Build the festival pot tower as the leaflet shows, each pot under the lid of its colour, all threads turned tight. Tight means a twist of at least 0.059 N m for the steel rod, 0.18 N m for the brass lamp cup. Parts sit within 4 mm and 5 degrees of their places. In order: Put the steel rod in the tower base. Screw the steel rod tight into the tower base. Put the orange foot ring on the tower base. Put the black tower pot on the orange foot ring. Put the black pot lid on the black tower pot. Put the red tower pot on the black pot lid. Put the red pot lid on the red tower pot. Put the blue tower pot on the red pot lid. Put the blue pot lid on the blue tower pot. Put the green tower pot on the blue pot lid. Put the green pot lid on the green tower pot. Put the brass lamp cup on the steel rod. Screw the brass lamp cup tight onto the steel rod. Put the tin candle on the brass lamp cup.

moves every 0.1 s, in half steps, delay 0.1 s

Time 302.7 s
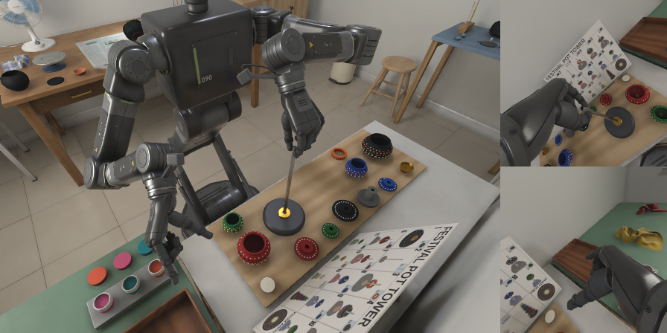C546 R471629309564567462449500414068t515491624i515603625m506544574r490540566l479539559e394641379 L528606365500600500454500589001t516464623i516441625m506455568r491459560l478459555e577573437

Lt498486496i503516495
Lr500500501
Lt498486495m500500501l500500501
Lt499485495i501515494
hold
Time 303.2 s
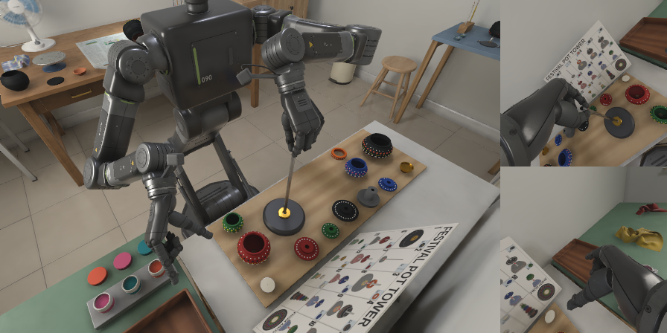C546 R471629309564567462449500414068t515491624i515603625m506544574r490540566l479539559e394641379 L528606365500600500454500589000t514462623i518444626m506455569r491459562l478459555e577573437

Lt501484495i502515494
Lt502484496i503515495
hold
Lt502484496i501515495
Lt495499500i503501500
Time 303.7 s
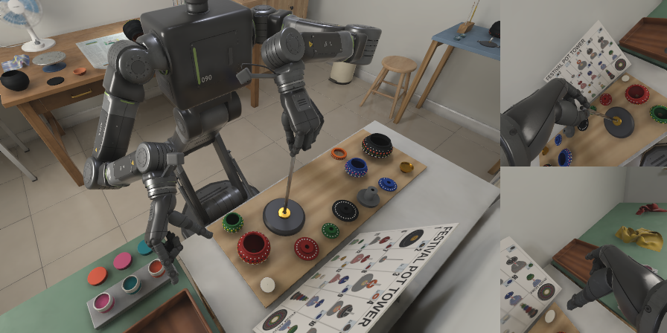C546 R471629310564567462449500414068t515491624i515603625m506544574r490540566l479539559e394641379 L527606365500600500454500589000t512460624i521446626m506455569r491459562l478459556e577573437

Lt493501500i504498500
Lt494504500i505492502
Lt498504499i502493500
Lt504506499i496494500
Lt509506500i491494500
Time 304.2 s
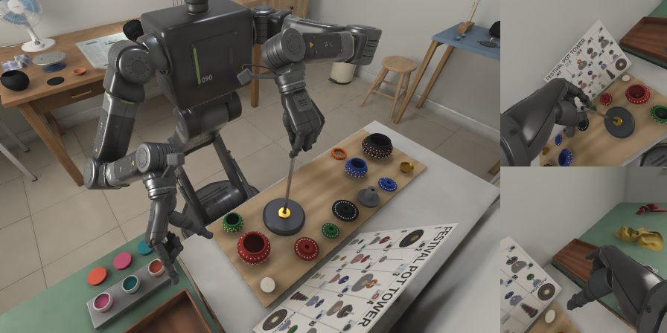C546 R471629309564567462449500414068t515491624i515603625m506544574r490540566l479539559e394642379 L528606365500600500454500589000t506462624i525444625m506455569r491459562l478459556e577573437

Lt510504500i491496500
Lt507498499i495502499
Lt503490498i499510498
Lt502484496i502516496
Lt498485496i503517495
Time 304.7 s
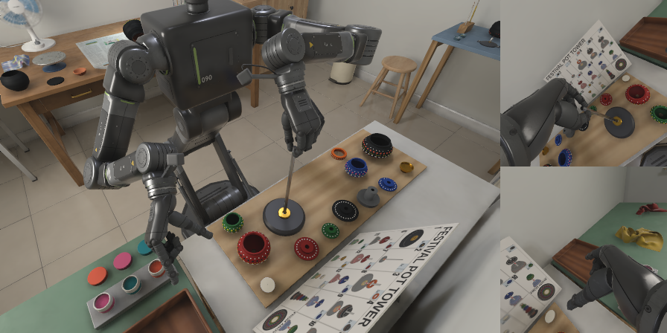C546 R471629309564567462449500414068t515491624i515603625m506544574r490540566l479539559e394641379 L528606365500600500454500589000t516463623i516442625m506455569r491459562l478459556e577573437

hold
Lt498486495
hold
Lt501485495i501515494
Lt502484495
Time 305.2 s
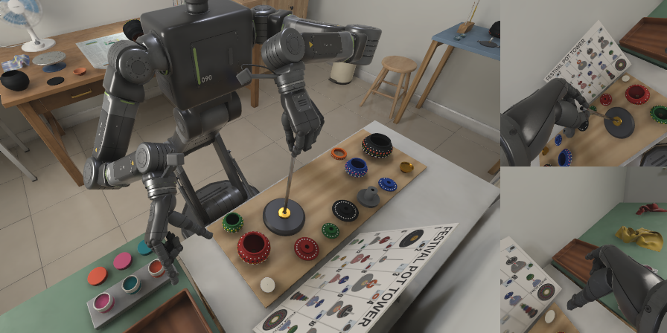C546 R471629309564567462449500414068t515491624i515603625m506544574r490540566l479539559e394641379 L528606365500600500454500589000t513462624i518444625m506455569r491459562l478459556e577573437

Lt502484496i502515495
hold
Lt502484496
L504500501t496498500i502500500
Lt493504501i504491503
Lt493504500i506490503
